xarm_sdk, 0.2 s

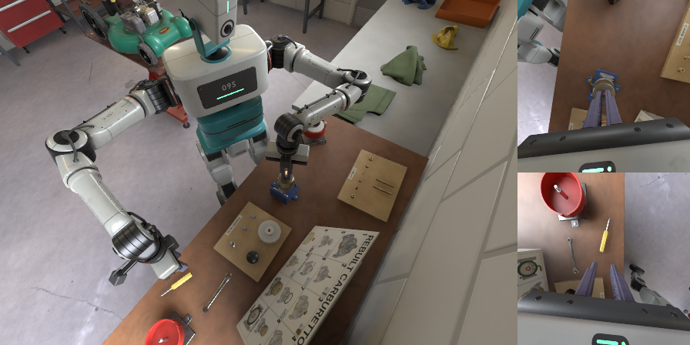R 545 -360 141, 0 0 -100, -96 -27 0, 32. L 422 72 125, 1 0 -100, 61 80 0, 9. Base. Camera 782 -146 864, -49 16 -86, 42 90 -7
right.set_servo_cartesian([545.3, -359.8, 141.4, 179.9, 0.0, -74.2])
right.set_gripper_position(210)
left.set_servo_cartesian([421.8, 72.3, 124.8, 179.8, 0.3, 142.7])
left.set_gripper_position(61)
base.move(0.0, 0.0, 0.0)

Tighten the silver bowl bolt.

right.set_servo_cartesian([545.2, -359.9, 141.5, 179.9, 0.0, -74.2])
left.set_servo_cartesian([421.0, 71.9, 124.9, 179.8, 0.3, 127.7])
left.set_gripper_position(160)
